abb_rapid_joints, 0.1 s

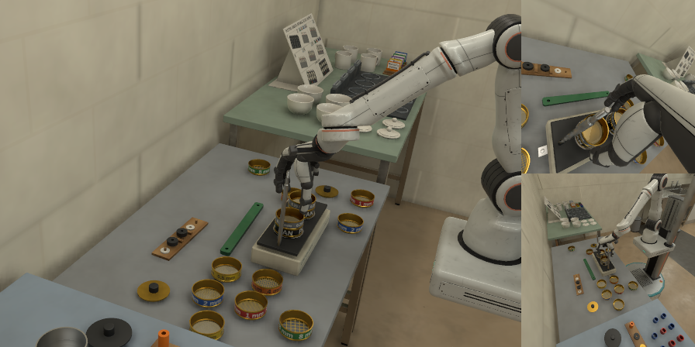R joints -19 9 121 -65 50 87, 582 64 926, 0 0 -100, 73 -69 0, 95, tips 21 8 177, 34 125 178, 9 124 178, -14 58 85, -31 57 77. Torso joints 493. Base. Camera 223 1408 1688, 29 -84 -45, -93 -37 9
MoveAbsJ [-19.0,9.4,121.4,-65.1,50.2,86.7], vmax, fine, tool0;
g_MoveTo 95.2;
Set_thumb [21.0,7.9,176.6];
Set_index [34.2,124.6,178.1];
Set_middle [8.6,124.2,178.3];
Set_ring [-14.1,58.2,85.1];
Set_little [-31.1,56.9,76.6];
Set_torso [493.0];
Set_base [0.0,0.0,0.0];

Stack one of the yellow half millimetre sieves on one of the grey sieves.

MoveAbsJ [-22.1,5.1,118.3,-61.1,56.4,77.1], vmax, fine, tool0;
g_MoveTo 96.2;
Set_thumb [21.1,6.9,176.6];
Set_index [34.2,125.4,178.0];
Set_middle [8.6,124.9,178.3];
Set_ring [-14.2,57.7,87.9];
Set_little [-30.4,55.8,82.8];
